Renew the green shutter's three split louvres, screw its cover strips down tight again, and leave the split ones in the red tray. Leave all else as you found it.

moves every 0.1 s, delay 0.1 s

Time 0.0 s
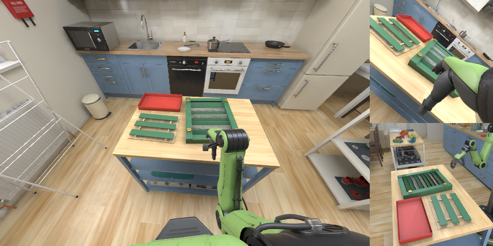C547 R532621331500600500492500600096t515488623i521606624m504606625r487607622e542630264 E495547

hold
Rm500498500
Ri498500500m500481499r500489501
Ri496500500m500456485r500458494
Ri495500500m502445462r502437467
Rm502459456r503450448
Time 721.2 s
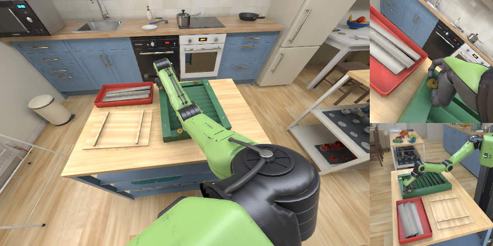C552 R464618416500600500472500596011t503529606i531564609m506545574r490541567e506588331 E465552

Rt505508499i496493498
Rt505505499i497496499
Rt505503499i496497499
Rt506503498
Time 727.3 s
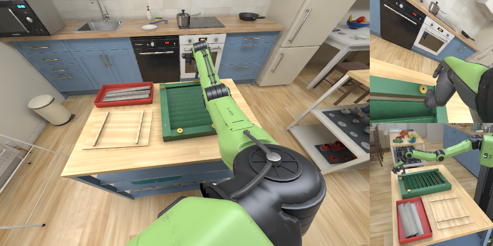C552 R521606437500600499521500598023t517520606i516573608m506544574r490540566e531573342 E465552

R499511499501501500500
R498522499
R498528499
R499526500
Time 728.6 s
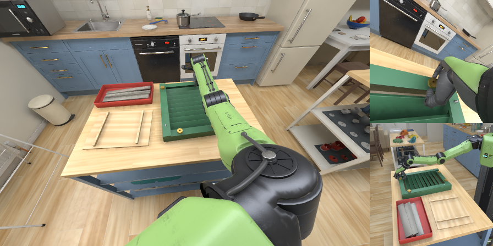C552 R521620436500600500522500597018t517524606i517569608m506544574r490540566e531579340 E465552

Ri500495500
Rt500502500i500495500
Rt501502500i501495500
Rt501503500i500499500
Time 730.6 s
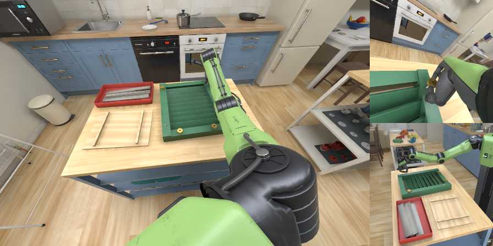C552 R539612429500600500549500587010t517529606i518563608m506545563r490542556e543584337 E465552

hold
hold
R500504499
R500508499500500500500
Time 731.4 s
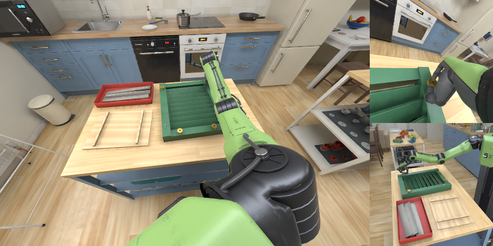C552 R539616429500600500549500587010t517529606i518563608m506545563r490542556e543585336 E465552

R500505500
R500506499
hold
R499501499
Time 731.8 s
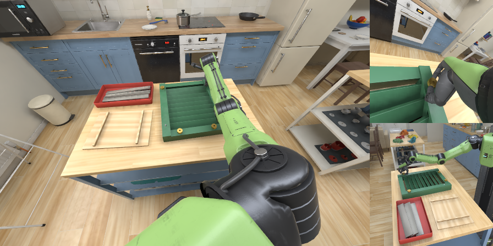C552 R539617429500600500549500587010t517530606i518564608m506545563r490542556e543586336 E465552

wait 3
Rt500502499i500499499m500500501r500500501
Rt500498500i500504500m500500502r500499502
Rt499497500i501504500m500500503r500499503
Rt495498500i506502500
Rt490500500i510499500m500500502r500500502
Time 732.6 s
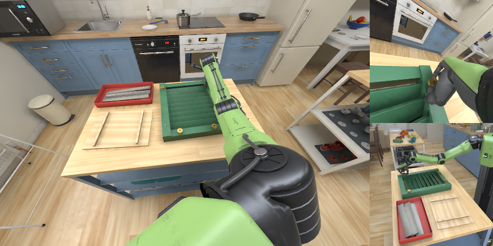C552 R539618429500600500549500587014t516527606i520568608m506545566r490541559e543586336 E465552

Rt488503500i511496500m500500502
Rt491504500i507495500r500500502
Rt497505500i502494500m500500502
Rt503507499i498493498
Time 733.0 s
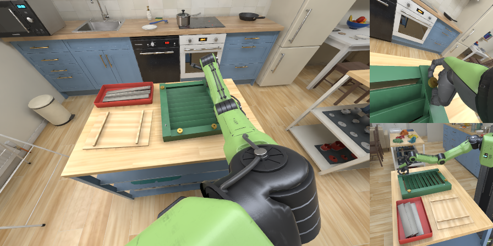C552 R539618429500600500549500587008t504531606i530563608m506545568r490541561e543586336 E465552

Rt505507499i496493498
Rt505505499r500500501
Rt505503499i496496499
Ri496497498m500500501
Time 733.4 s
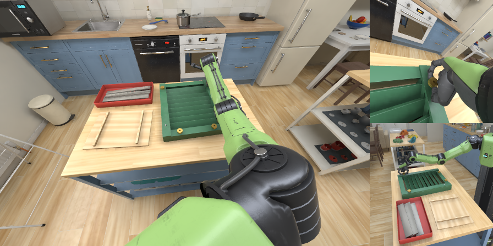C552 R539618429500600500549500587004t507534606i528560608m506545569r490541562e543586336 E465552

Rt506502498i495497497
Rt507502498i495497498
Rt508502498i495496498
Rt508502498i495495498
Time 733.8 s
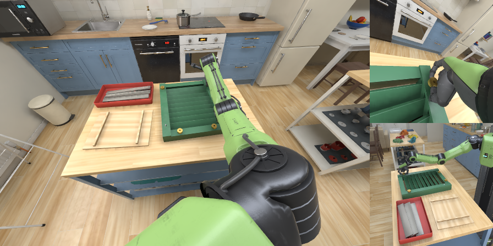C552 R539617429500600500549500587007t511533607i524564609m506545570r490541562e543586336 E465552

Rt507503497i495495497
hold
Rt502498499i498500499
Rt501497499i499503499
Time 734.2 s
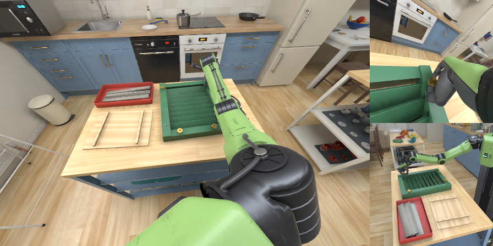C552 R539618429500600500549500587010t517530606i518565608m506545570r490541562e543586336 E465552

Rt500497499i500503499
Rt497498500i504502500
Rt492500500i508499500
Rt488502500i511497500
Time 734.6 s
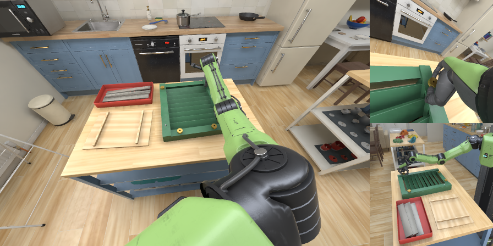C552 R539618429500600500549500587014t514528606i522568608m506545570r490541562e543586336 E465552

Rt489503500i509495500
Rt495504500i505495500
Rt501506500i499494499
Rt505508499i496493498
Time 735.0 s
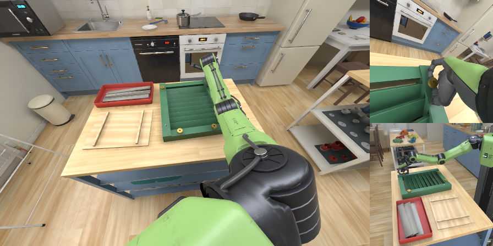C552 R539618429500600500549500587006t504532606i530562608m506545570r490541562e543586336 E465552

Rt506506499i496494498
hold
Rt505503499i496496499
Rt505503498i495497498
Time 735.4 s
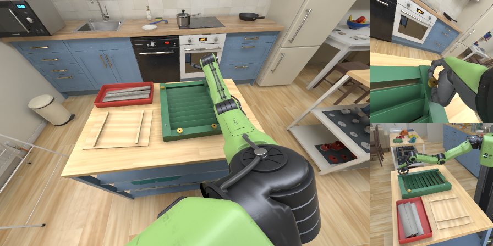C552 R539617429500600500549500587004t507534607i528561608m506545570r490541562e543586336 E465552

Rt507502498i495497498
Rt508502498i495496498
Rt508502498i495496498
Rt507503497i495495497
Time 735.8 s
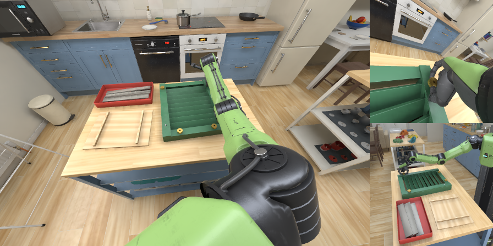C552 R539617429500600500549500587008t513532607i522564609m506545570r490541562e543586336 E465552

Rt506503497i496494497
Rt503498499i498499499
Rt502498499i499501499
Rt501497499i500504499
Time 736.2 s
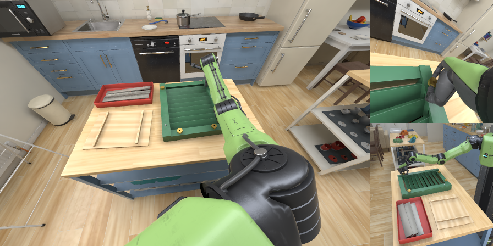C552 R539618429500600500549500587011t517529606i518566608m506545570r490541562e543586336 E465552

Rt499498500i502503500
Rt493499500i506501500
Rt489501500i511497500
Rt488503500i511495500
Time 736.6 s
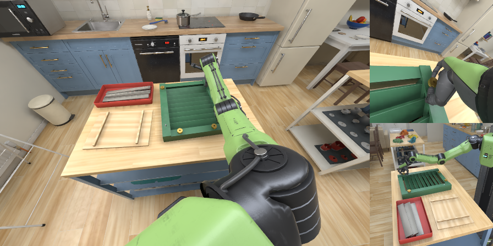C552 R539618429500600500549500587014t511528606i524568608m506545570r490541562e543586336 E465552

Rt492504500i506495500
Rt499505500i501494499
Rt504507499i497493498
Rt505507499i496493498
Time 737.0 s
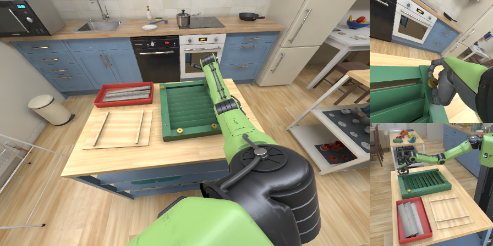C552 R539618429500600500549500587005t505533606i530560607m506545570r490541562e543586336 E465552

Rt504504499
Rt505503499i496496499
Ri495497498
Rt507503498i495497498
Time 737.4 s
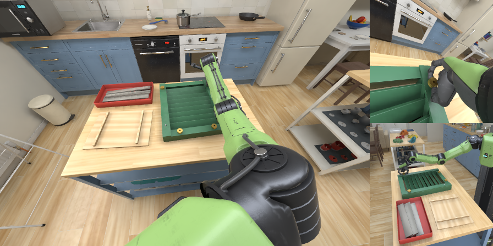C552 R539617429500600500549500587005t507533607i527561608m506545570r490541562e543586336 E465552

Rt507502498i495497498
Rt508502497i495496497
Rt508503497i495495497
Ri496494497
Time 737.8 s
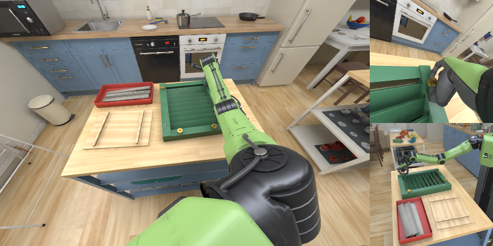C552 R539618429500600500549500587008t514532607i521565608m506545570r490541562e543586336 E465552

Rt505503498
Rt502498499i498500499
Rt501497499i499503499
Rt500497499i501504499
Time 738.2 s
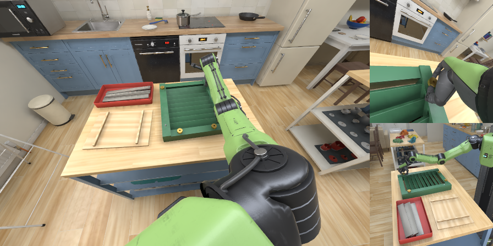C552 R539618429500600500549500587012t517529606i518566608m506545570r490541562e543586336 E465552

Rt496498500i505502500
Rt491500500i509499500
Rt488502500i511496500
Rt490504500i508495500
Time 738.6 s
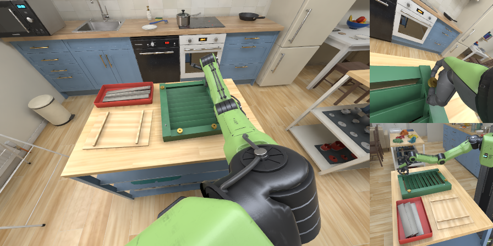C552 R539618429500600500549500587013t509528606i527567607m506545570r490541562e543586336 E465552

Rt495505500i503494500
Rt501507499i498493499
Rt505507499i496493499
Rt505505499
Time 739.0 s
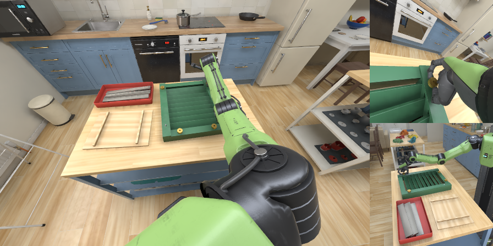C552 R539618429500600500549500587004t505534606i529560608m506545570r490541562e543586336 E465552

Rt505503499i496496498
Rt505503499
R500500500t506503499i495497498
Rt507502498i495497497
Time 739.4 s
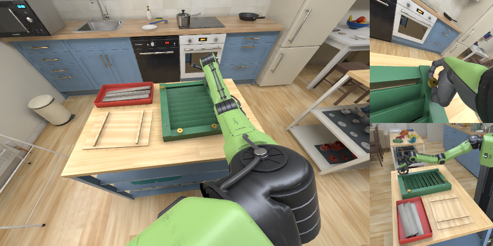C552 R539617429500600500549500587005t507534607i527561608m506545570r490541562e543586336 E465552

Rt508502498i494497498
Rt508502497i495496497
Rt507503497i495495497
Rt506503497
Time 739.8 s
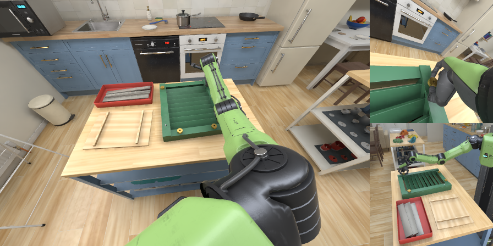C552 R539617429500600500549500587008t515532607i520565608m506545570r490541562e543586336 E465552

Rt503498499i498499499
Rt502497499i500502499
Rt500497500i500503500
Rt498498500i503502500
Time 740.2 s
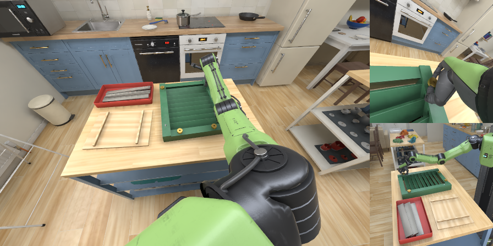C552 R539618429500600500549500587013t518528606i518567608m506545570r490541562e543586336 E465552

Rt492500500i507500500
Rt489502500i511497500
Rt488503500i510496500
Rt493504500i505495500
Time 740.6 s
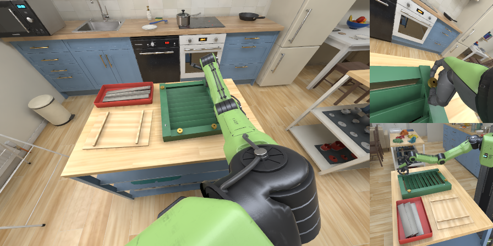C552 R539618429500600500549500587011t506529606i529565608m506545570r490541562e543586336 E465552

Rt499505499i500494499
Rt504507499i496493498
Rt505507499i496493498
Rt505504500i497496499
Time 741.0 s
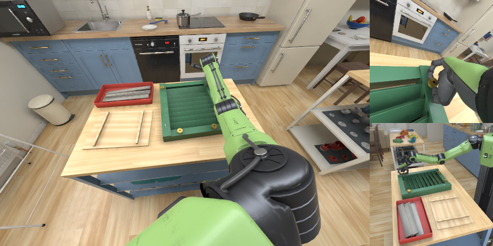C552 R539617429500600500549500587004t505534606i528560608m506545570r490541562e543586336 E465552

Rt505503499i496496498
Rt506502498i496497498
Rt507502498i495497498
Rt508502498i495497498
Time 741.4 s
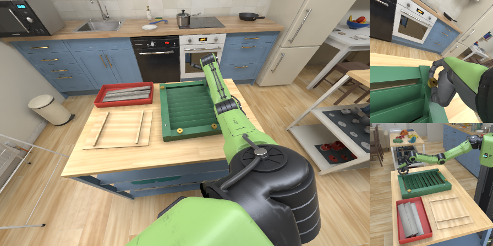C552 R539617429500600500549500587005t508533607i526562608m506545570r490541562e543586336 E465552

Rt508502498i495496498
Rt507502497i495495497
Rt506503497i496494497
hold
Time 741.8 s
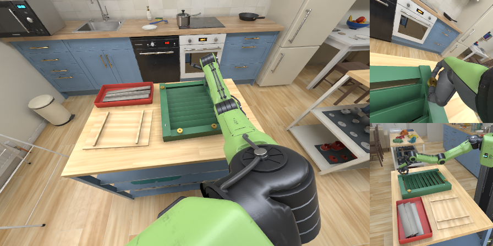C552 R539617429500600500549500587009t516531607i519565608m506545570r490541562e543586336 E465552

Rt502498499i499501499
Rt501497499i500504499
Rt500497500i502503500
Rt495499500i505501500
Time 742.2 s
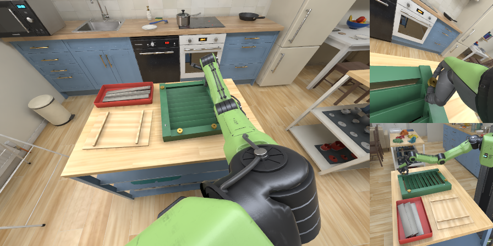C552 R539618429500600500549500587013t517528606i518568608m506545570r490541562e543586336 E465552

Rt490501500i510498500
Rt488502500i511496500
Rt491503500i507495500
Rt497505500i502494500
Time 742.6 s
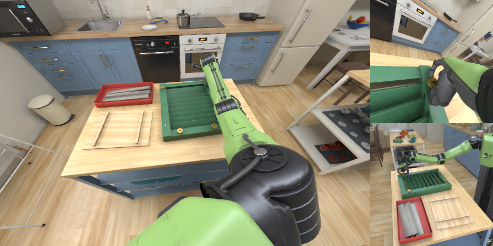C552 R539618429500600500549500587010t505530606i530564608m506545570r490541562e543586336 E465552

Rt502507499i497493498
Rt505508499i496493498
Rt505505499
Rt505503499i497496498
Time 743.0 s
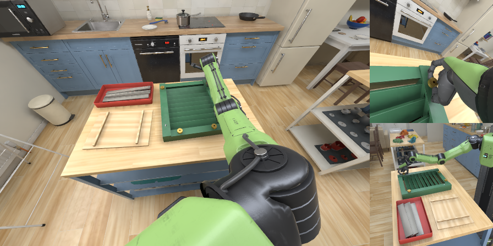C552 R539617429500600500549500587003t506534606i529560608m506545570r490541562e543586336 E465552

Rt506503498i496497498
Rt506502498i495497498
Rt507502498i494497498
Rt508502498i495496498
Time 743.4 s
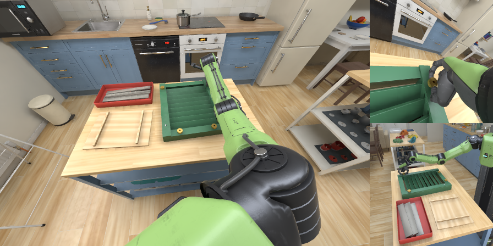C552 R539617429500600500549500587006t509533607i525563609m506545570r490541562e543586336 E465552

Rt508502498i495495498
Rt507503497i496494497
Rt506503497i497494497
Rt502498499i498500499
